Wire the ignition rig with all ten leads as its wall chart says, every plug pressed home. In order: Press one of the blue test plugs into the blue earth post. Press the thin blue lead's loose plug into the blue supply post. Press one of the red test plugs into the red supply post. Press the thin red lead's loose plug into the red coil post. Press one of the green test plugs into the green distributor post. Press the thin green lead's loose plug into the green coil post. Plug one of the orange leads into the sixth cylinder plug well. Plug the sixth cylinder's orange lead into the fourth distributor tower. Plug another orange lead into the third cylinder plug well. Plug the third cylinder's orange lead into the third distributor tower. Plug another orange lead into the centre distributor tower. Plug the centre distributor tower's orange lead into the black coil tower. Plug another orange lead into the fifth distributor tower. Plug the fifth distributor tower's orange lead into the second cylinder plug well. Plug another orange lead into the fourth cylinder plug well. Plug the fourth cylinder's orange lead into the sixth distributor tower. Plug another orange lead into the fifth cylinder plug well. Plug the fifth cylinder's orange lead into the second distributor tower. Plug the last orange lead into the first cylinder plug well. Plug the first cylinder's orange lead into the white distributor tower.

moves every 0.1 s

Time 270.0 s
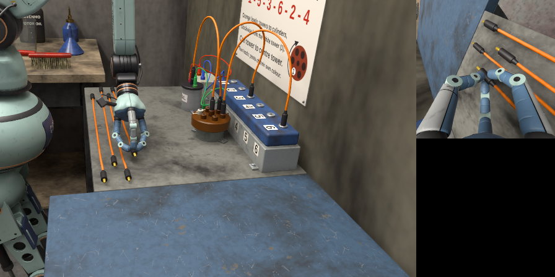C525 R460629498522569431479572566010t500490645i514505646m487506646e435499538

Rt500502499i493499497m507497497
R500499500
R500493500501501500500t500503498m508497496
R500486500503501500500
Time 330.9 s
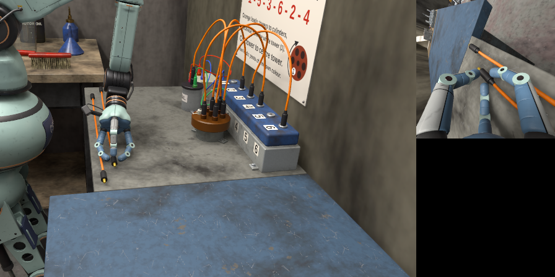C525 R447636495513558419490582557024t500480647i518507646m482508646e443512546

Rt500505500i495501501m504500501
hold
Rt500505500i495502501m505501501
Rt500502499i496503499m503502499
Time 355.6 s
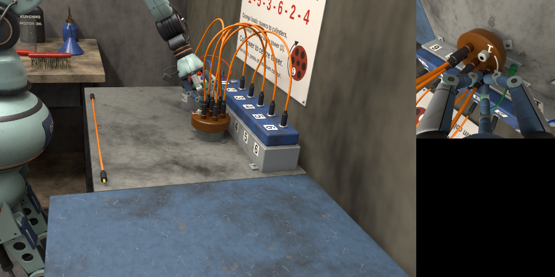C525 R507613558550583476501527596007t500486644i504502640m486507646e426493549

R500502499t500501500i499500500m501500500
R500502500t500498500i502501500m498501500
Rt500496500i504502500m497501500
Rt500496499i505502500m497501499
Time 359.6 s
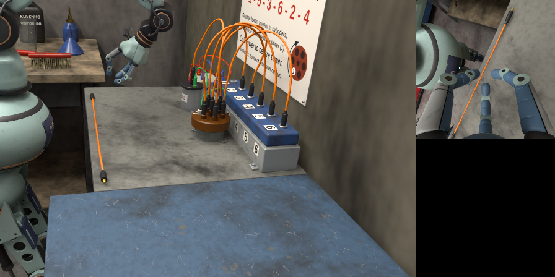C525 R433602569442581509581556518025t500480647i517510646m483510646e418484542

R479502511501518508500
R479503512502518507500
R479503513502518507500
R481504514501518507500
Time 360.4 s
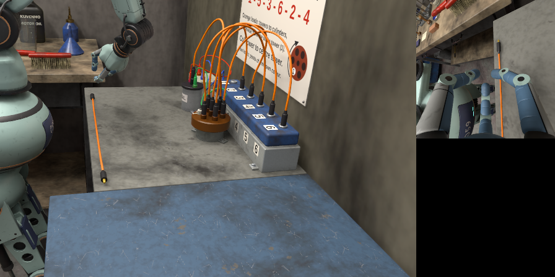C525 R416606584442567547565572477025t500480647i517510646m483510646e418484541

R486507519501518506500
R487508520500519506500
R488510521500518506500
R489513521500518505500
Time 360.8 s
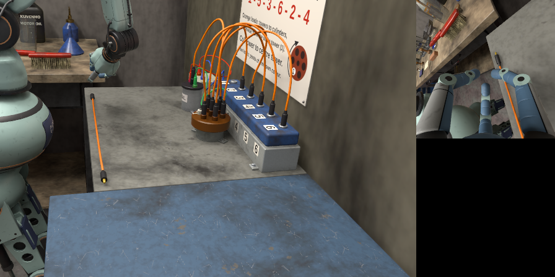C525 R410610593451562562549578461025t500480647i517510646m483510646e420486544

R489516521500519505500
R489519520501519506500
R489524518501518506500
R490529516500518505500
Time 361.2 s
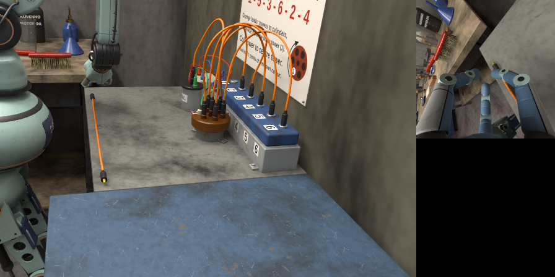C525 R405619602465558573529581450025t500480647i517510646m483510646e425494552

R492529512500515504500
R494526508500511503500
R496520505500508501500
R498513502500505500500
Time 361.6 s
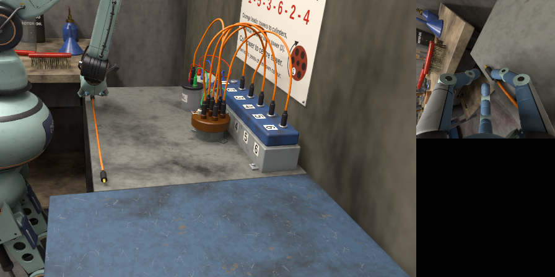C525 R403630605474557578518582446025t500480647i517510646m483510646e432506561

R499506500
hold
hold
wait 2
R499502504
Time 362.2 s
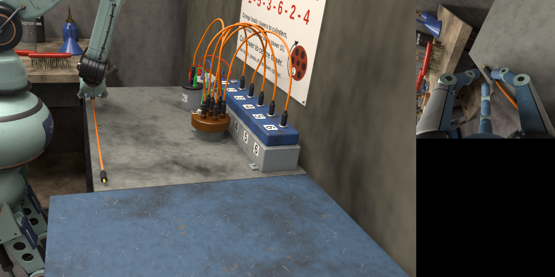C525 R403631605475557578518582446025t500480647i517510646m483510646e433508562

R498505507500499501500
R497508506
R498510504
R499511503
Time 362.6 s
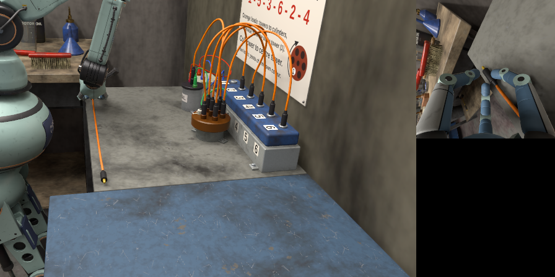C525 R402634608474557578518582446025t500480647i517510646m483510646e433512566

R500509502
hold
R500502501499500500500i501503501
R500502501t500505500i497501501m503501501
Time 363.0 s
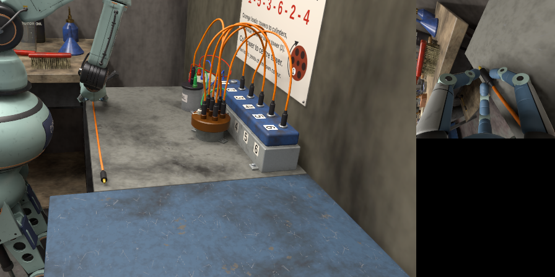C525 R402636608474557578518582446022t500480647i517507646m483507645e434514567

hold
Rt500505500i496501501m503501501
Rt500503500i496501501m504501501
Rt500502499i497501499m503502499
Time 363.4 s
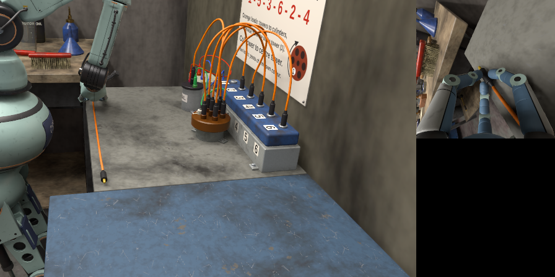C525 R402636608474558578518582445015t500485647i514505646m485505646e434514567

Rt500505497i492498496m508499496
Rt500509495i487495493m513496493
Rt500510495i485494492m515494492
Rt500508496i485495492
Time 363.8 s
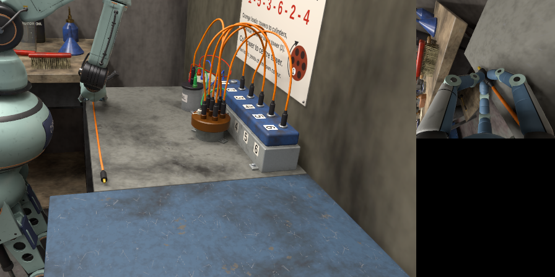C525 R402636608474558577518582445010t500490644i513504645m486504645e434514567

hold
hold
R500496500t500506497
R500490500m515496493
R499483500
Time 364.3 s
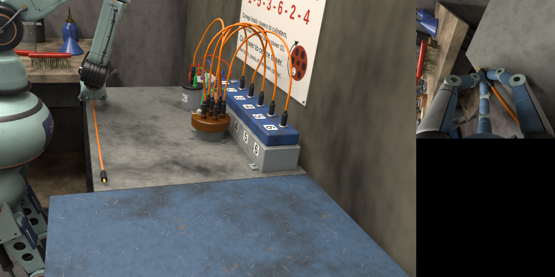C525 R402634608474558578518582445010t500490644i513504645m486504645e433512566

R499480499
R500487500m515495492
R500496500
hold
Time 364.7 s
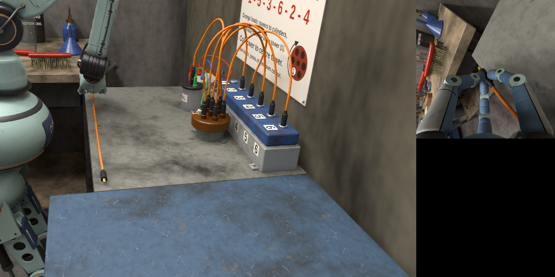C525 R402629608474558577518582445009t500490644i513504645m486505645e430506564

Ri485495492
R500499500
R502493502m515496492
R505486503499499499500
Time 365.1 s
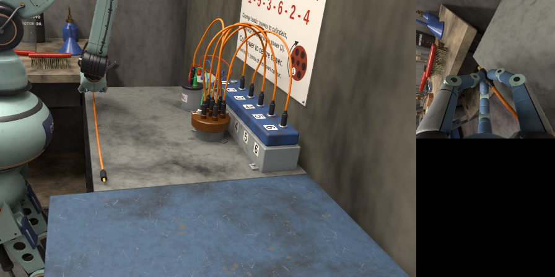C525 R403627609474558577518582445009t500490644i513504645m487505645e429504564

R509477505497498498500
R514468506496498497500
R520461507494498495500i484496491
R525458507492497494500
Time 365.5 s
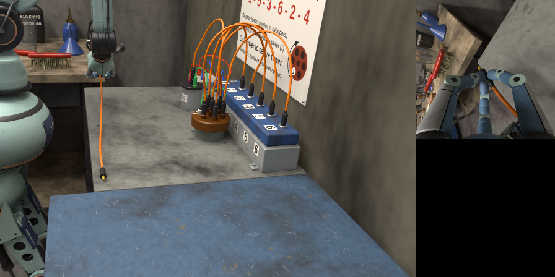C525 R410612611475565572524576440009t500490644i513505645m487505645e416488556

R531458506490496493500t500505497
R535461505489496493500m516496492
R538466503488496492500
R540471502487496491500
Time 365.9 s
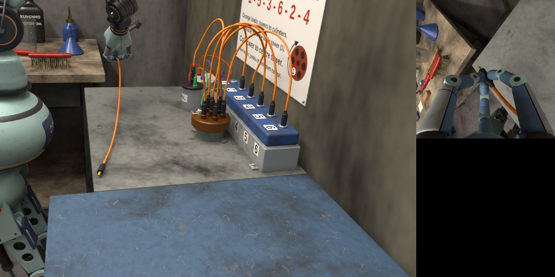C525 R424598612479577560535563431009t500490644i513505645m487505645e401475546

R542473501487496491500
R542476500487496491500t500505498
R544477501487496490500
R544479502487496491500
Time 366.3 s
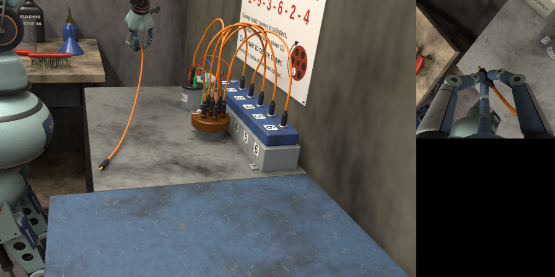C525 R446585612488591541549541423009t500490644i513505645m487505645e398474544

R544480502487496491500
R545480503487496491500
R545481504487496491500
R547482504487496490500
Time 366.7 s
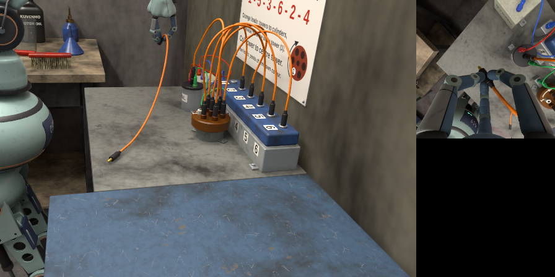C525 R467577613499598522557519420009t500490644i513505645m486505645e404478549

R547483505488496490500
R547484505488496491500m517496491
R547486505488496491500
R547488506487495491500
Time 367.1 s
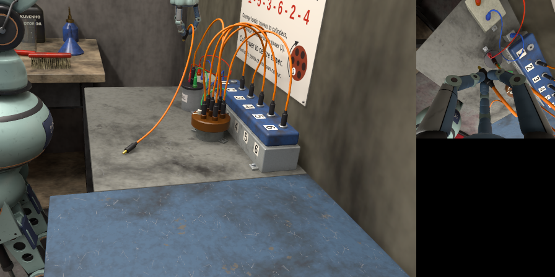C525 R485571614509599506563499422009t500490644i513505645m487505645e413486557

R546493506487495490500
R546499505487495489500
R543508505487495489500
R540517505486495490500
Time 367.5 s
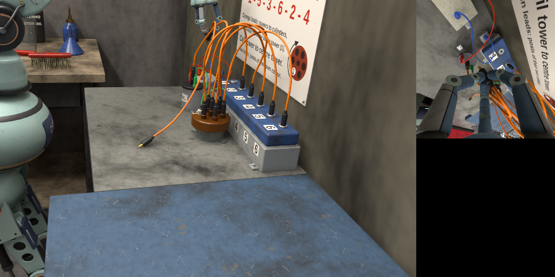C525 R506570615524596488566475430009t500490644i513505645m487505645e424501567

R533530504487495490500m517497491
R527541502487495490500
R526543496489496491500
R529542490490496492500t500507496i485494492m515494492
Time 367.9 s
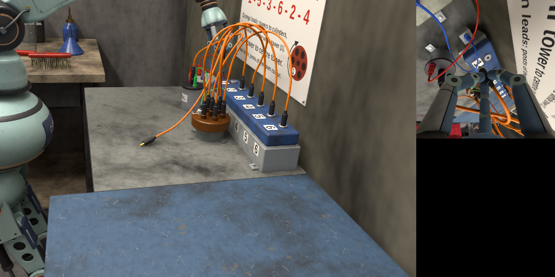C525 R519585615537588472566453441009t500490644i513505645m487505645e430518575

R528534486493497494500
R523524486495498496500
R515514490497498498500
R509508494
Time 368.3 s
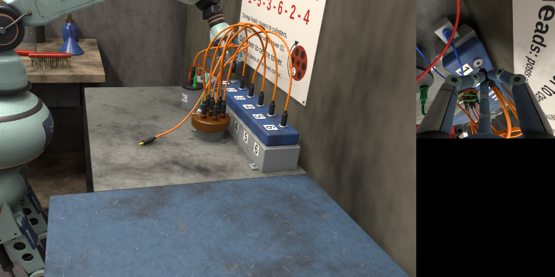C525 R530596609543583466565445447009t500491644i513505645m486505645e435528576

R504503496
R501501498500500499500
R500500500
hold
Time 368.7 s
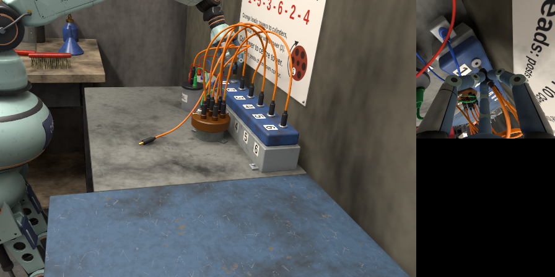C525 R530597608544583466564444447009t500491644i513505645m486505645e436528576

hold
hold
R500503501498500501500
R501505502497500502500
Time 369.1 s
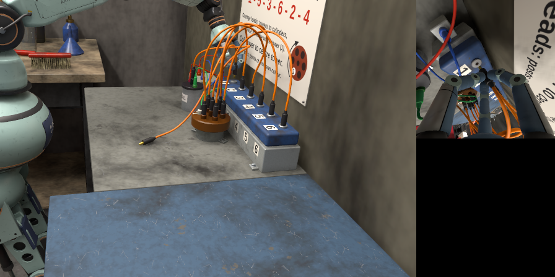C525 R530597608543583464565444448009t500491644i513505645m486505645e436530576

R500507503497500501500
R499506502
R499505500500500500500
R500504498
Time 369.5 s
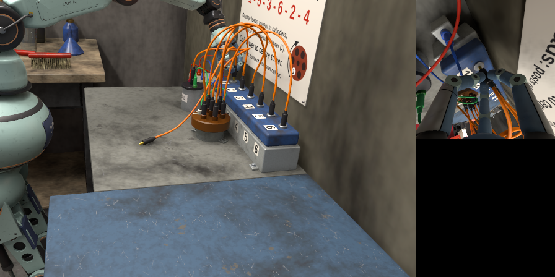C525 R530600609543582463565443449009t500491644i513505645m486505645e437534577

R501504498
R501504500
hold
R500502500
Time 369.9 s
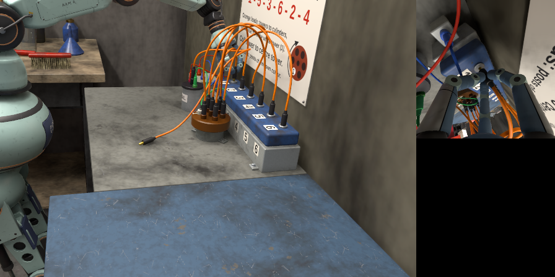C525 R530601608543582463565443449009t500491644i513505645m487505645e437534577

hold
hold
R500504500t500509495i482492490m518493490
R500507500t500514492i477489485m524489485
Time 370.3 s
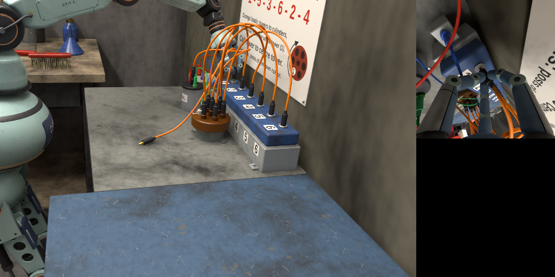C525 R530602608543582463565443449009t500491644i513505645m487505645e437534577

R500509500i476488484
R500510500t500514492m524489484
R500512500m523489485
R500514500t500511493i477489485m523489486
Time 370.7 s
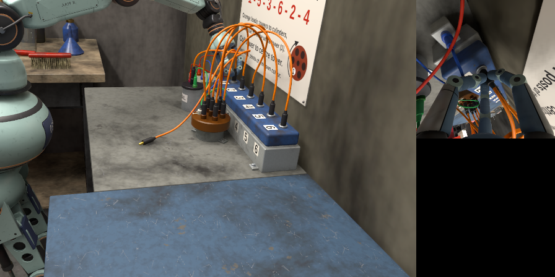C525 R530604608543582463565443449007t500494643i512505645m487505645e437535578

Rt500510494i478489486m522490487
Ri479489487m521490487
Rt500509495
Rm521490488
Rt500508495i480490488m520490488
R501506500t500503498i485493492m515493492
R501502500t500493501i497499498m504500498
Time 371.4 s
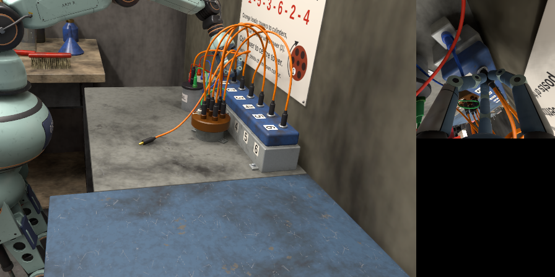C525 R530604608543582463565443449008t500493643i512506645m487506645e437535578

Rt500485503i506504501m495505501
Rt500485504i507505502m494506502
R500502500t500487504i507506502m494506502
Rt500491502i504503501m496503501
